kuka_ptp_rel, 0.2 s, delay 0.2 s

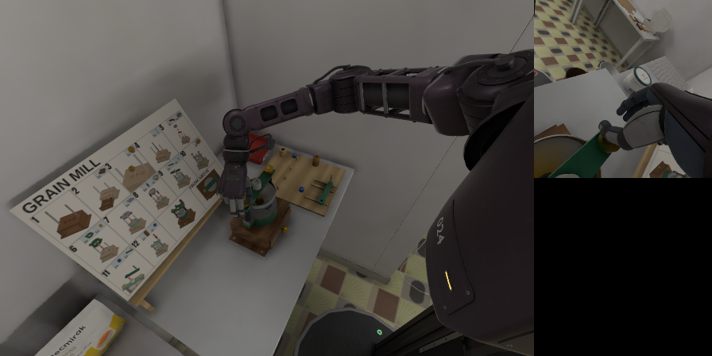R joints 53 49 -67 84 103 -69 -74, 455 -168 212, -1 0 -100, -12 99 1, 23, tips 32 30 101, 20 66 106, 6 65 105, -9 34 55, -18 32 50. Torso joints 851. Base. Camera 262 182 742, 22 -63 -74, -96 -29 -4

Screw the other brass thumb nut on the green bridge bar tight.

PTP_REL {A1 -0.18, A2 0.45, A3 -0.01, A4 1.20, A5 -0.30, A6 0.38, A7 0.70}
GRIP(41.7)
SET_thumb({thumb_x -4.3, thumb_y -2.6, thumb_z -0.1})
